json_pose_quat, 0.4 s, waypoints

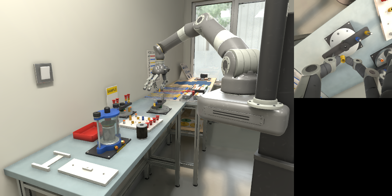R 694 -276 1023, 0 3 -100, 27 96 3, 10, tips 0 -17 176, 30 110 168, 0 16 178, -30 110 168. Base. Camera -173 772 1257, 67 -71 -22, -73 -69 -3
{"arm": {"position": [0.694, -0.276, 1.023], "rotation": [0.000, -0.135, -0.991, -0.017], "gripper": 0.010, "thumb": [0.000, -0.017, 0.176], "index": [0.030, 0.110, 0.168], "middle": [0.000, 0.016, 0.178], "ring": [-0.030, 0.110, 0.168]}, "base": [0.000, 0.000, 0.000]}

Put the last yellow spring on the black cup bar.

{"arm": {"position": [0.719, -0.348, 1.006], "rotation": [-0.003, -0.136, -0.991, -0.014], "gripper": 0.000, "thumb": [0.000, -0.014, 0.174], "middle": [0.000, 0.009, 0.177]}}
